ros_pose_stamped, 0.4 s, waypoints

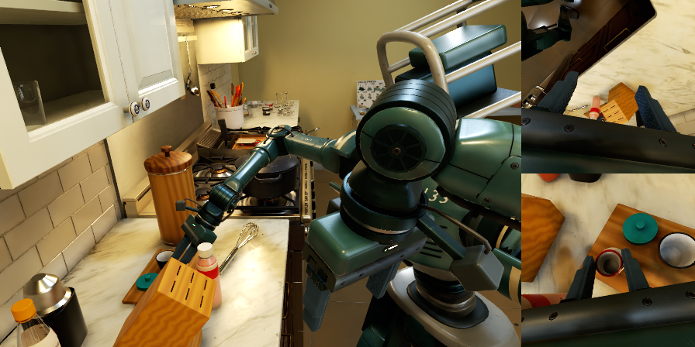R 512 -378 1007, 71 8 -70, 11 -99 0, 36. L 404 193 1290, 2 -26 -97, 100 8 0, 79. Base. Camera 596 434 1565, -36 -85 -38, -91 41 -6
right_pose: {position: {x: 0.5121, y: -0.3781, z: 1.0067}, orientation: {x: -0.921, y: -0.052, z: -0.385, w: 0.022}}
right_gripper: {position: 0.0361}
left_pose: {position: {x: 0.4042, y: 0.1934, z: 1.2903}, orientation: {x: 0.673, y: 0.728, z: -0.089, w: 0.097}}
left_gripper: {position: 0.0792}
base: {forward: 0.0000, left: 0.0000, turn_left: 0.000}

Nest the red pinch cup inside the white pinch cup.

right_pose: {position: {x: 0.5255, y: -0.3772, z: 0.9785}, orientation: {x: -0.921, y: -0.052, z: -0.386, w: 0.021}}
right_gripper: {position: 0.0314}
left_pose: {position: {x: 0.4043, y: 0.1939, z: 1.2896}, orientation: {x: 0.673, y: 0.728, z: -0.089, w: 0.098}}
